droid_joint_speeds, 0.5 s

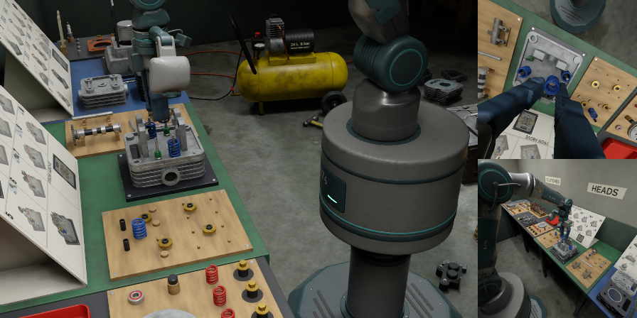R joints -5 20 98 0 62 -4, 559 49 147, 0 1 -100, -15 99 1, 23. Torso joints 53. Base. Camera 668 1071 635, -22 -83 -51, -96 27 -4

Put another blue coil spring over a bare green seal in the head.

[0.23, -0.01, 0.08, 0.00, -0.06, -0.09, 0.81, 0.000, 0.000, 0.000, 0.000]
